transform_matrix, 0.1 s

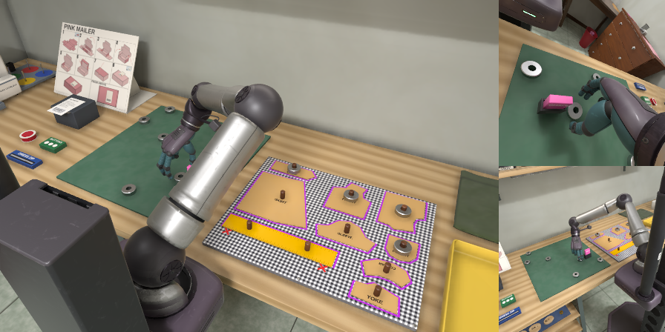R 428 218 49, 0 0 -100, -87 49 0, 60, tips 15 9 124, 24 84 125, 6 84 125, -10 40 66, -22 39 59. Base. Camera -260 -371 746, 70 36 -61, 45 -89 -1
matrix: -0.486 -0.874 -0.001 0.428 -0.874 0.486 -0.001 0.218 0.001 0.000 -1.000 0.049; gripper: 0.060; thumb: 0.015 0.009 0.124; index: 0.024 0.084 0.125; middle: 0.006 0.084 0.125; ring: -0.010 0.040 0.066; little: -0.022 0.039 0.059
base: 0.000 0.000 0.000

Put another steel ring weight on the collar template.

matrix: -0.487 -0.873 -0.001 0.428 -0.873 0.487 -0.002 0.219 0.002 0.000 -1.000 0.046; thumb: 0.016 0.009 0.124; index: 0.024 0.085 0.125; middle: 0.006 0.085 0.125; little: -0.021 0.039 0.059
